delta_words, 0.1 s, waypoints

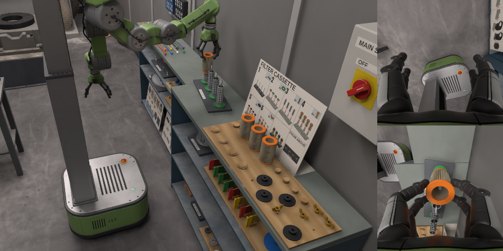R 124 693 1660, 0 100 0, 93 0 36, 41, tips 19 -28 146, 18 29 146, -18 28 147, -18 -28 147. L -538 1047 1837, 0 100 0, 100 0 0, 126, tips 18 74 147, 18 -74 147, -18 -74 147, -18 74 147. Base. Camera 1622, 2 57 82, 100 -3 0

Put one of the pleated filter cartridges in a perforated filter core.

R down 25 tipaway 0 close 15t500511497i500484496m500484496r500516496 L right 0 B500501500
